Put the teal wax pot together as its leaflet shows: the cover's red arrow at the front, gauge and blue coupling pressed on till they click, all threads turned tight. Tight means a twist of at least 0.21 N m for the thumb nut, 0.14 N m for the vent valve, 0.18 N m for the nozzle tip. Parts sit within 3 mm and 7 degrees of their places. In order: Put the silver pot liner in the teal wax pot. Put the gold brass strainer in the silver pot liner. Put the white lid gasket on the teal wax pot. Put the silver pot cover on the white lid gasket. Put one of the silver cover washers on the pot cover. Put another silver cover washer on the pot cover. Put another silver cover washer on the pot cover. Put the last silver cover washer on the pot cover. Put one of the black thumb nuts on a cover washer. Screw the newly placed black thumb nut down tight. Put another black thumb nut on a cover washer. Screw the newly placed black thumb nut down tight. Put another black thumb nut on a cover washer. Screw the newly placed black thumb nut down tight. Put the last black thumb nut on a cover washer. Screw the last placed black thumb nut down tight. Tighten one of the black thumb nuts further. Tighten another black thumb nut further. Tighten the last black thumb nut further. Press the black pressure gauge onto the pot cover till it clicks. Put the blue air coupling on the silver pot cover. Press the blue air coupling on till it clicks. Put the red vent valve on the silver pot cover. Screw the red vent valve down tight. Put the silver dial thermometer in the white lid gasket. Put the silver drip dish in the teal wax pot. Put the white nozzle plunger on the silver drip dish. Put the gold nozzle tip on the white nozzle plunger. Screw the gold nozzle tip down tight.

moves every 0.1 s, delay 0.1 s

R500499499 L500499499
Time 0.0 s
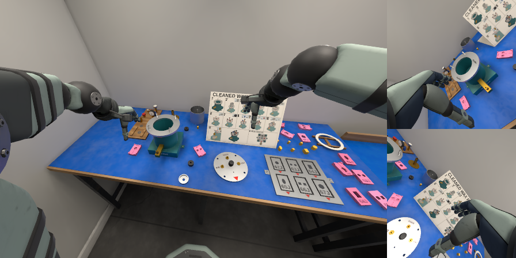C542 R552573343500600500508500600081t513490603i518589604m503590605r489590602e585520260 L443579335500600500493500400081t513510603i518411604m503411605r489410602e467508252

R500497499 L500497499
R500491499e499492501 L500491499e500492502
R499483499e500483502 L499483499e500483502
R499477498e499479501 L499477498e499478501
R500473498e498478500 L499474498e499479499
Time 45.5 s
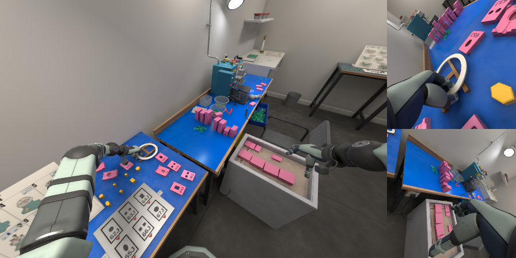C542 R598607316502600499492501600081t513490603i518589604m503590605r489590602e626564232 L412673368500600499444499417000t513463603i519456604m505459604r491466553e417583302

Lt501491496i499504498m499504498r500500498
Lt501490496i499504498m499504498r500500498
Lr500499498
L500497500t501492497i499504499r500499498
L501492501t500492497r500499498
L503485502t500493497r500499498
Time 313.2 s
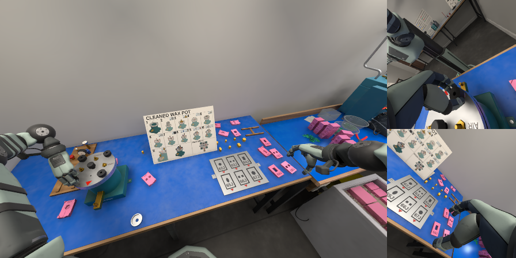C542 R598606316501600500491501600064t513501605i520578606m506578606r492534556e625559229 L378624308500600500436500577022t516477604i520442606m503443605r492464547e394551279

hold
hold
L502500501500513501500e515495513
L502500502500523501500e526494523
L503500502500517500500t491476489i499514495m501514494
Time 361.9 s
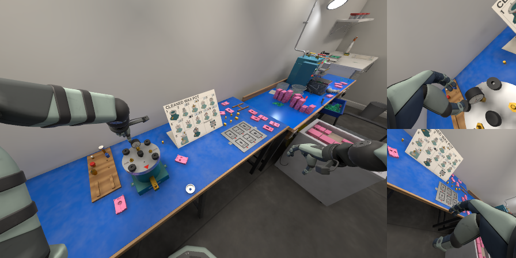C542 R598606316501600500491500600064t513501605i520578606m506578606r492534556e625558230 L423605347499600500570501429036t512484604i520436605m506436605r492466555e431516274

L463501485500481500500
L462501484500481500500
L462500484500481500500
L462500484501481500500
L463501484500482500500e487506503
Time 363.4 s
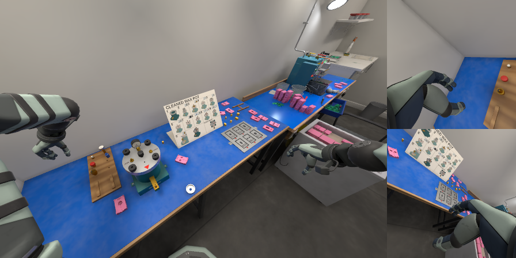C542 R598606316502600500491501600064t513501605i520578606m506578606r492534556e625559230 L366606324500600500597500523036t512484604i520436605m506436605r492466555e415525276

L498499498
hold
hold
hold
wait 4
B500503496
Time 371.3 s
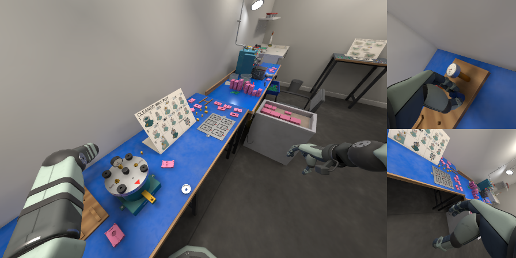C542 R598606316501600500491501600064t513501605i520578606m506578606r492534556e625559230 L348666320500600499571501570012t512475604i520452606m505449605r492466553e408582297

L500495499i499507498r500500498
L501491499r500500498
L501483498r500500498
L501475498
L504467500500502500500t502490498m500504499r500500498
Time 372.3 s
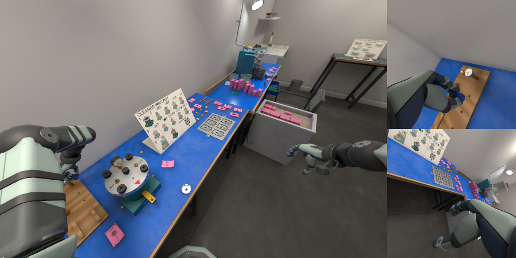C542 R598606316502600500491501600064t513501605i520578606m506578606r492534556e625559230 L359642322500600500582500557012t512475605i520453606m505449605r492465548e408555293

L542471508500518500500r500499499
L541471507500519500500
L541471507500519500500t502486496m499505498
L541471507499518499500
L541471508499519499500
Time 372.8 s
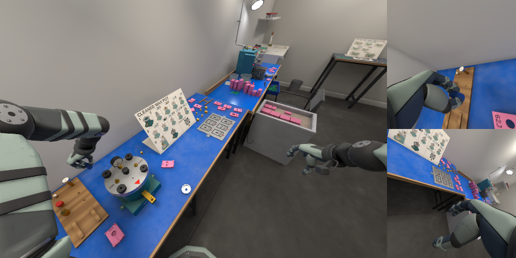C542 R598606316502600500491501600064t513501605i520578606m506578606r492534556e625559230 L382626327499600500597501525011t513475604i521453605m505449604r492464547e416535287

L540472508500519500500
L541472507500519500500
L541472507500518500500
L541473507500518499500
L541475507500519499500
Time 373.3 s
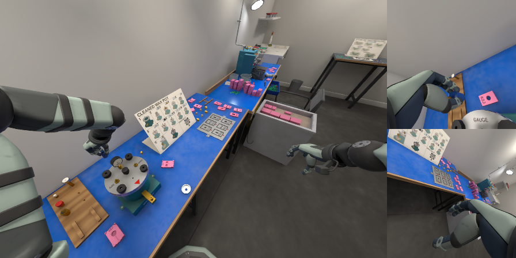C542 R598606316501600500491501600064t513501605i520578606m506578606r492534556e625559230 L405610332499600500599501489011t513475604i521453605m505449605r492464547e426521279

L540480507500519500500
L540484507500518500500
L539489507500518499500
L535492506500517499500
L526495504500512499500
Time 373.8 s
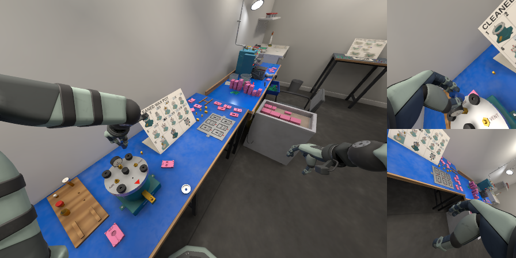C542 R598606316501600500491501600064t513501605i520578606m506578606r492534556e625559230 L428601336499600500589501455011t513475604i521453605m505449605r492464547e435514273

L516497502500507500500
L507498501500504500500
hold
Li497509496
L498500499
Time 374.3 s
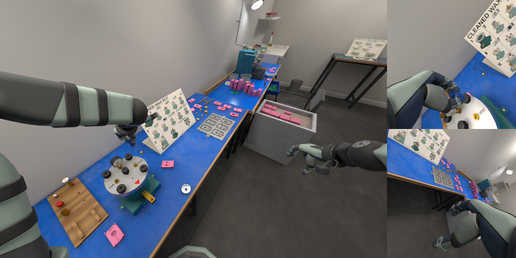C542 R598606316501600500491501600064t513501605i520578606m506578606r492534556e625558230 L434600338499600500584501446011t513475604i521453605m505449605r492464547e438513271

hold
hold
L498500499
hold
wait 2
B500498504
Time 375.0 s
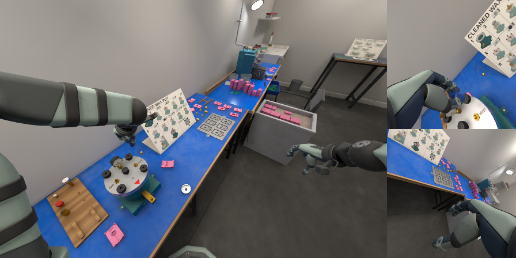C542 R598606316501600500491501600064t513501605i520578606m506578606r492534556e625559230 L434600338499600500584500446011t512475604i520453605m505449605r492464547e438513272

L499500499 B499493517
L499500499 B497485534
B496478548
B495473558
B495471563
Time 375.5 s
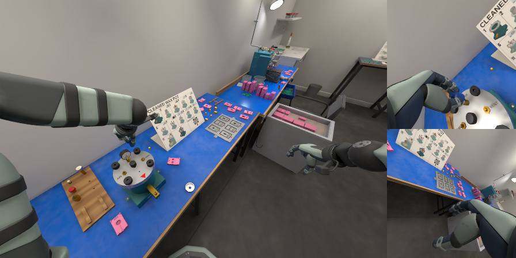C542 R599606316502600500491501600064t513501605i520578606m506578606r492534556e625559227 L434601338500600500584500446011t512475604i520453605m505449605r492464547e439513273

B496471564
B496474558
B497479547
B498486532
B499494515
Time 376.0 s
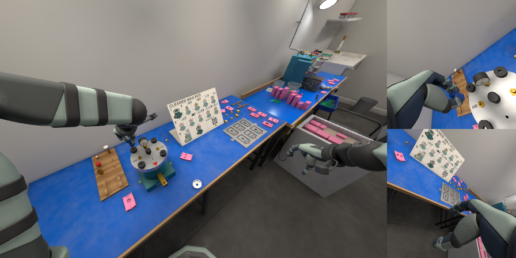C542 R598607316501600500491501600064t513501605i520578606m506578606r492534556e623558229 L433600338499600500584501446011t512475604i520453605m505449605r492464547e437514273

hold
hold
hold
hold
hold
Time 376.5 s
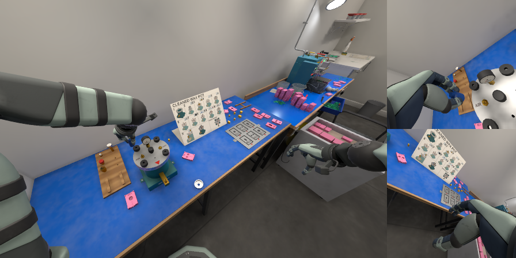C542 R598606316502600500491501600064t513501605i520578606m506578606r492534556e625558230 L434601338500600500584500446011t512475604i520453605m505449605r492464547e438514272

hold
hold
hold
L499503499500498500500
L501507500500495500500
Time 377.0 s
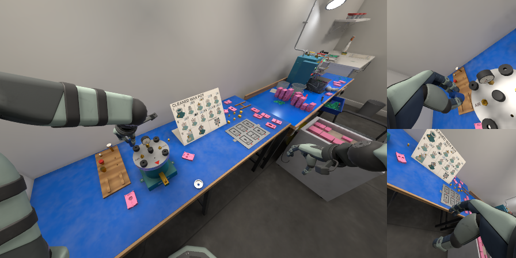C542 R598606316501600500491500600064t513501605i520578606m506578606r492534556e625559230 L434601338499600500585500447011t512475604i520453605m505449605r492464547e438514272

L503512500500492500500
L504516501500489500500
L504519501500487500500
L504520501500487500500
L503520500500489500500
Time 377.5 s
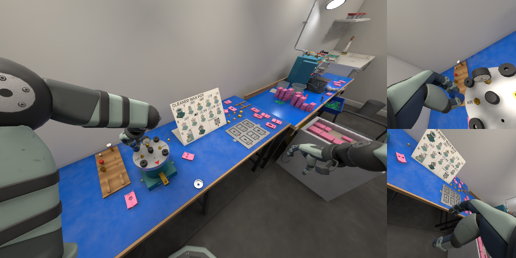C542 R598606316501600500491501600064t513501605i520578606m506578606r492534556e625559230 L436609339499600500593501464011t512475604i520453605m505449605r492464547e443518279

L502519500500491500500
L501515499500494500500
L500510499500497500500
L500504499
L499501499
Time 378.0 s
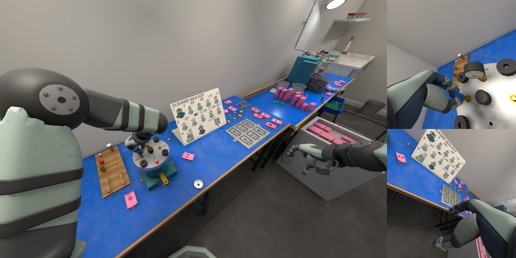C542 R598606316501600500491501600064t513501605i520578606m506578606r492534556e625559230 L437617339499600499597501475011t512475604i520453605m505449605r492464547e448524286

hold
hold
L499502500500500499500
L498504500
L498505500
L498506500
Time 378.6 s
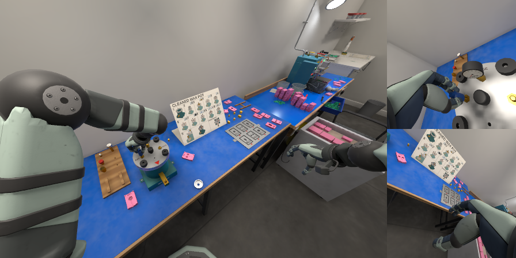C542 R598606316501600500491501600064t513501605i520578606m506578606r492534556e625559230 L437618339499600499597500475011t512475604i520453605m505449605r492464547e447525287

L499505500
L499505499
L499504499
L499504499
hold
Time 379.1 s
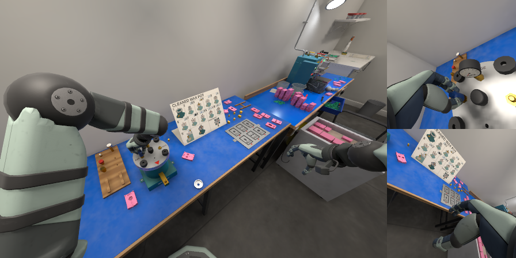C542 R598606316501600500491500600064t513501605i520578606m506578606r492534556e625559230 L437621340499600500597501475011t512475604i520453605m505449604r492464547e447526289

hold
L498505498501500499500
L498508498502500498500m501504499
hold
hold
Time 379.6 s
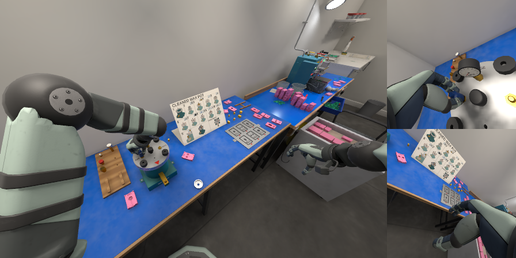C542 R598606316501600500491500600064t513501605i520578606m506578606r492534556e625559230 L437622340501600502597500476011t512475604i520453605m505450604r492464547e446527289

hold
Lt502489497i498507498m500503499
Lt501496499i499502499m500501500
Lt500501500i500499500m500499500
hold
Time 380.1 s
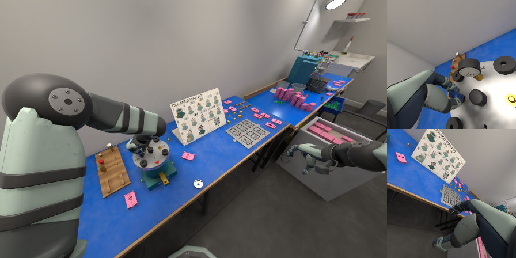C542 R598606316501600500491500600064t513501605i520578606m506578606r492534556e625558230 L437622340501600502597500476012t512475604i519453605m506449604r492464547e446527289

Lt500501500i500499500m500499500
Li500499500m500499500
Lt500503500i500497500m500497500
Lt500505500i500493500m500495500r500501502
Lt500504500i500492500r500501504
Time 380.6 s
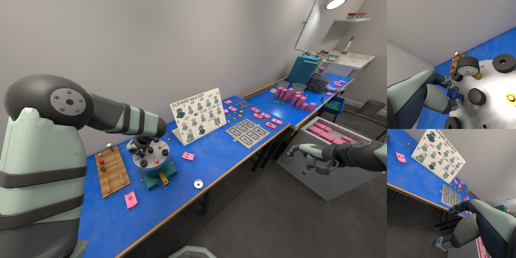C542 R598606316501600500491501600064t513501605i520578606m506578606r492534556e625559230 L437623340501600501597499475017t512478604i520450605m506446605r492464547e446527289

Lt500501500i500493500r500501504
Lm500498501r500501505
Lr500501505
hold
hold
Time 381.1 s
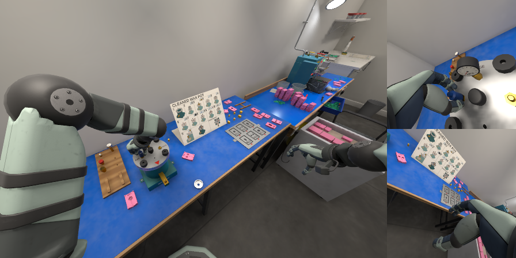C542 R598606316501600500491501600064t513501605i520578606m506578606r492534556e625559230 L437623340501600501597499475025t512480604i520442605m506442605r492466554e446527289

L500495499
L500490498499500501500
L500488498
L500489498499500501500
hold
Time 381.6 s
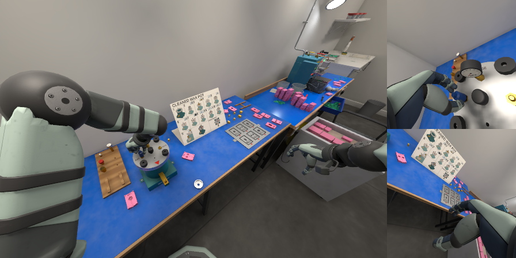C542 R598606316501600500491501600064t513501605i520578606m506578606r492534556e625559230 L437619339500600500597500475025t512480604i520442605m506442606r492466555e447525288

L499498499
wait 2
Lt500496500i500502500m500504500
Lt500495500i500504500m500506500
Lt500495500
Lt500495500i500504500m500506500
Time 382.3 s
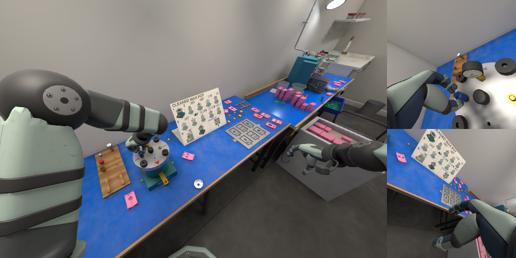C542 R598606316501600500491501600064t513501605i520578606m506578606r492534556e625559230 L438618339499600500597500475021t512477604i520444605m506445606r492466555e448525287

Lt500496500i500504500m500506500
Lt500496500i500504500m500506500
Lt500496500i500504500m499500499
Lt500495500i500504500
Lt500501500i500504500
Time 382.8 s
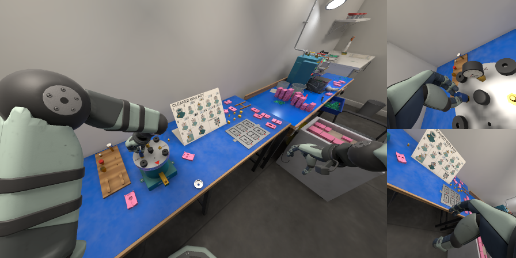C542 R598606316501600500491501600064t513501605i520578606m506578606r492534556e625559230 L438618339499600500597501475010t513472605i520450605m506450606r492466555e448525287

Lt500501500i500505500
Li500505500
Lt500501500i500505500
Lt500495499i500501499m500501500
Lt501489497i499503498m500504499r500500498
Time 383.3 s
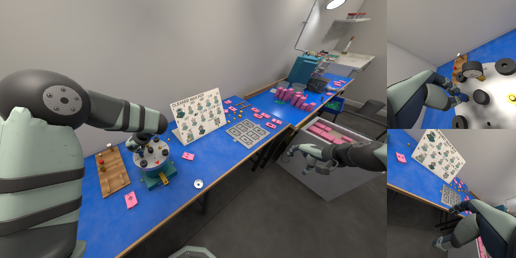C542 R598606316501600500491501600064t513501605i520578606m506578606r492534556e625559230 L438618339499600500597501475007t512472605i520455606m505449605r492466555e448525287

Lt501488496i499503497m500505498
Lt501491497i499503498m500504498r500500497
Lt501490497i499505498m500505498
L499502499r500500498
L499503499m500506498r500500498
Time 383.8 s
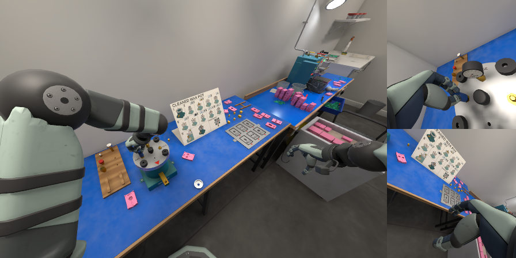C542 R598606316501600500491501600064t513501605i520578606m506578606r492534556e625559230 L438618339499600500597501475005t513468604i520454605m505448605r492466552e448525287

L500504498t501490497r500500498
Lt501489496i498506498m500507497r500500498
L500504499t501488496i498507498m500508497r500500498
Lr500499498
Lt501488495
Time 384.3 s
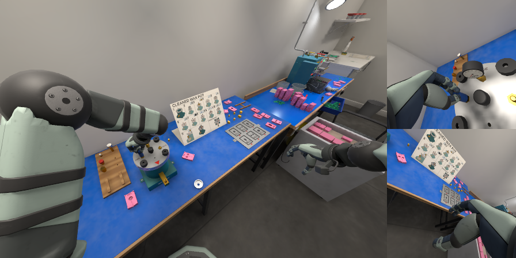C542 R598606316501600500491500600064t513501605i520578606m506578606r492534556e625559230 L437618340499600500597501476003t513467604i521454605m505448605r492466550e448525288

Lr500499499
L501504498
L502504498
L503505498r500499499
L503507498
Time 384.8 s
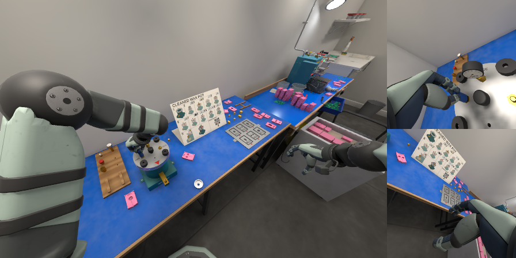C542 R598606316501600500491501600064t513501605i520578606m506578606r492534556e625559230 L437618340499600500597501476003t513466603i521454606m505447606r492465548e448525288

L503509498
L502512499
L502514498
L501515498
L501513498
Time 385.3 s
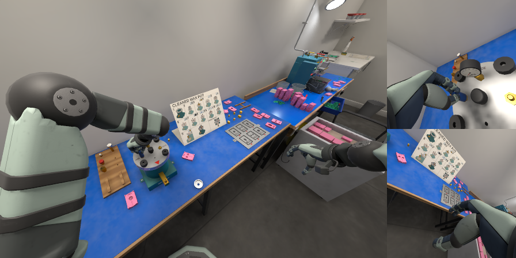C542 R598606316501600500491500600064t513501605i520578606m506578606r492534556e625559231 L438620340498600501597502476003t512466603i521455606m505447605r492464547e449526289

hold
hold
L501509498
L501505498
L501502498
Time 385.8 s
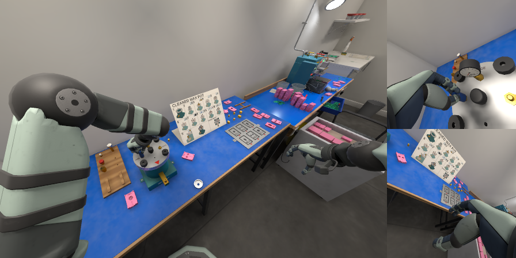C542 R598607317501600500491500600064t513501605i520578606m506578606r492534556e624558231 L438620340498600501597502476003t512467603i521455605m505447605r492464547e448527290

L501499498
L501499498
hold
L500499498
hold
Lt502489496
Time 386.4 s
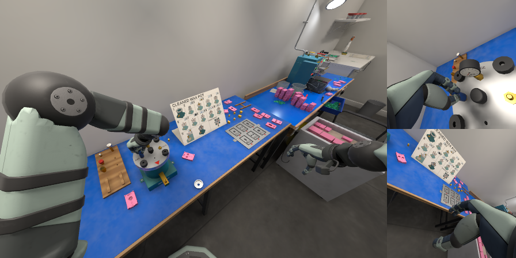C542 R598606316501600500491501600064t513501605i520578606m506578606r492534556e625559230 L438620339499600500597501475003t512466603i521455606m505446606r492464547e449526288

Lt501495498i498502498m500506497r500500501
Lt501505500i500494499m500500498r500501504
Lt500512501i500489500m500496499r500502508
Lt500513501i500489500
Li499491500m500496500
L499500499t500504500i499496500m500498500
Lt500501500i499499500
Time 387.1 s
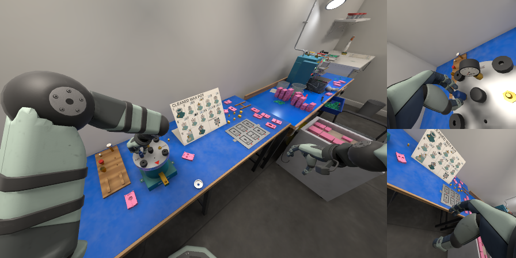C542 R598606316501600500491500600064t513501605i520578606m506578606r492534556e625559230 L438620339499600500597501475023t513478604i520443605m505443605r492466555e448526288

hold
Lm500501500
hold
hold
L499496499t500504500i500496500m500496500
L498491499t500508500i500492500m500492500
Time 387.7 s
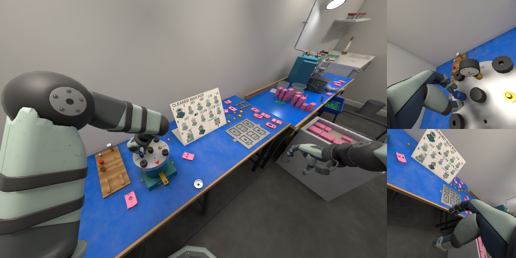C542 R598606316501600500491501600064t513501605i520578606m506578606r492534556e625559230 L439620339499600500597500475024t513479604i519442605m505443605r492466555e448526288

L493486498500503500500t500508500i500492500m500491500
L486483497500508500500
L475484497500516500500
L464488496500522500500
L456492495500526500500
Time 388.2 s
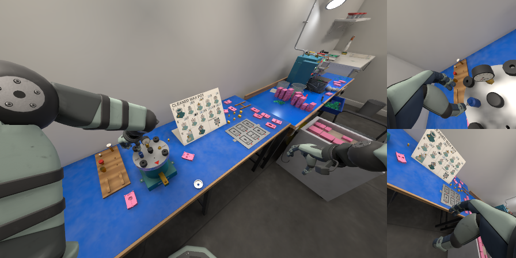C542 R598606316501600500491501600064t513501605i520578606m506578606r492534556e624559230 L430612338499600499591500459041t512487604i520434605m506433605r492466555e442520282

L453494494501528500500
L453495494501529500500
L455496494500529500500e440509463
L462497494500524501500e450513467
L470499496500520501500e476505476
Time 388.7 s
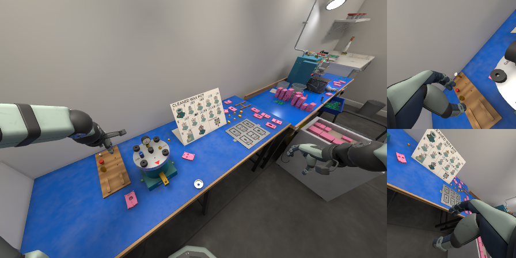C542 R598606316501600500491500600064t513501605i520578606m506578606r492534556e625559230 L407609336500600500558500418041t512487604i520434605m505433605r492466555e412518263

L474499497499518500500e507491488
L470497497499520500500e516487494
L462495496500525500500e504496496
L457495494501528500500e488507497
L455496494501527499500e481513501
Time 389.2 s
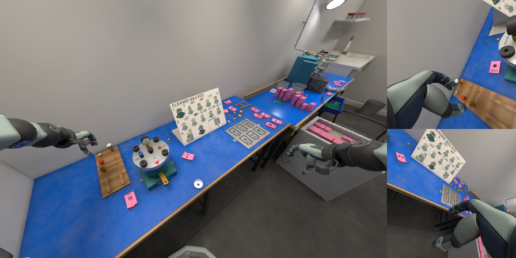C542 R598607316501600499491501600064t513501605i520578606m506578606r492534556e624558230 L388608334500600500519500402041t512487604i520434605m505433605r492466555e409517255

L463498495500522499500e484514507
L476499496500515500500e490511509
L488499498500509500500e495507507
L497498499
hold
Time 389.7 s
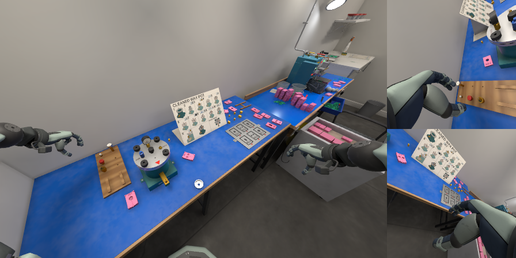C542 R598606316502600500491501600064t513501605i520578606m506578606r492534556e625558230 L374607332500600500488500401041t512487604i520434605m505433605r492466555e403523258

hold
hold
hold
hold
L502499500
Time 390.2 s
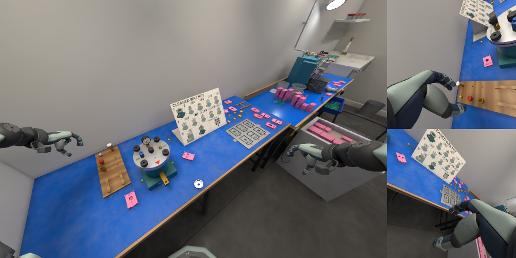C542 R598606316502600500491501600064t513501605i520578606m506578606r492534556e625559230 L374607332500600500488500401041t512487604i520434605m505433605r492466555e403523258

hold
hold
hold
B501500500
B509502500
B522504500
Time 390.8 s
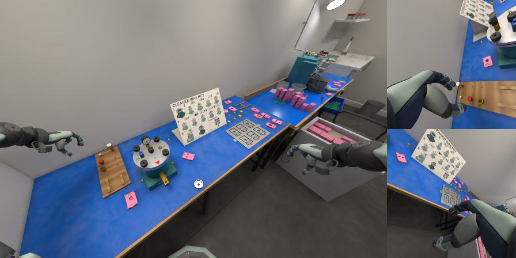C542 R598606316502600500491501600064t513501605i520578606m506578606r492534556e625558230 L375606332500600500488500401041t512487604i520434605m505433605r492466555e403523258

B534506500
B541507501
B541508501
B535507500
B525504500
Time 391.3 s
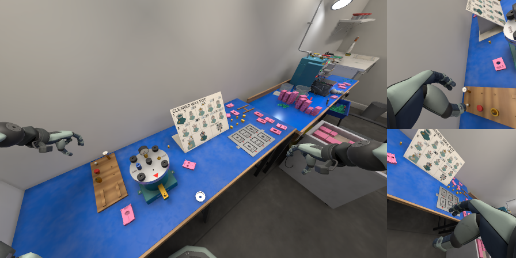C542 R598607316501600499491501600064t513501605i520578606m506578606r492534556e625558229 L375607332500600500488500401041t512487604i520434605m505433605r492466555e403523257

B511501500
hold
hold
hold
hold
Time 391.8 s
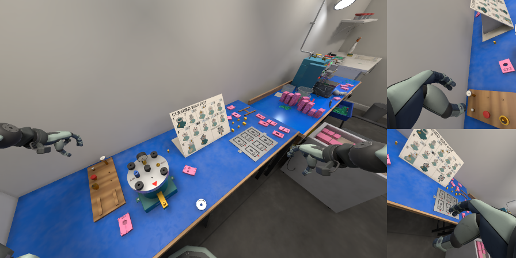C542 R598606316501600500491500600064t513501605i520578606m506578606r492534556e625559230 L375606332500600500488500401041t512487604i520434605m505433605r492466555e403522258

hold
hold
hold
hold
hold
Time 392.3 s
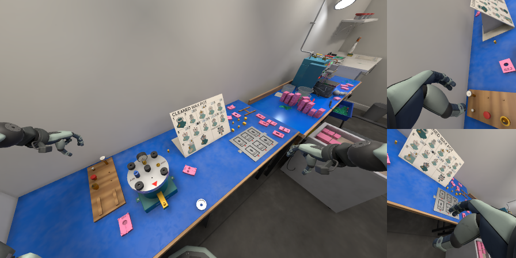C542 R598606316502600499491501600064t513501605i520578606m506578606r492534556e625558230 L375607332500600500488500401041t512487604i520434605m505433605r492466555e403523257

L499507499e501503507
L497516500e501506514
L494526500500499500500e499511520
L492535498e493517520
L491540498
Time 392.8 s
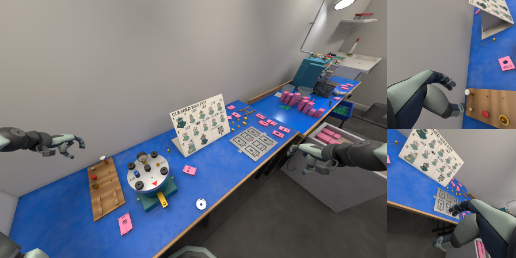C542 R598606316501600500491501600064t513501605i520578606m506578606r492534556e625558230 L373613332500600500489500401041t512487604i520434605m505433605r492466555e403525263

L490542498501499500500
L490543498
L491542498500499500500
L491543498500499500500
L491542498e482534504
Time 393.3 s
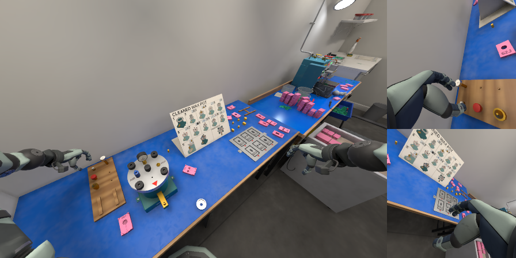C542 R598606316502600500491500600064t513501605i520578606m506578606r492534556e625559230 L369637332501600500490500400041t512487604i520434605m505433605r492466555e394540270

L492540498500499501500e484533502
L493536498500498501500
L495526498
L497516499
L500507499501500500500
